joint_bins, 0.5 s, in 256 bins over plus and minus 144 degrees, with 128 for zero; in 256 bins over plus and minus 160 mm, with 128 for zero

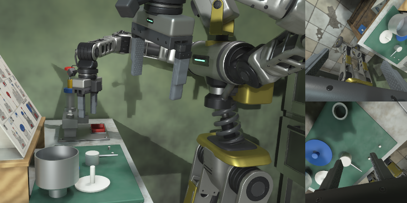R joints 101 37 -103 99 98 -83 100, 455 -150 171, 0 -1 -100, -64 -77 0, 58. L joints 146 72 -124 93 -58 104 -136, 380 375 351, 0 -25 -97, 34 -91 24, 110. Torso joints 475. Base. Camera 544 894 416, -29 -94 -19, -96 29 4

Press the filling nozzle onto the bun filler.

121 117 125 124 123 135 135 134 128 128 128 128 128 128 128 255 129 128 128 128
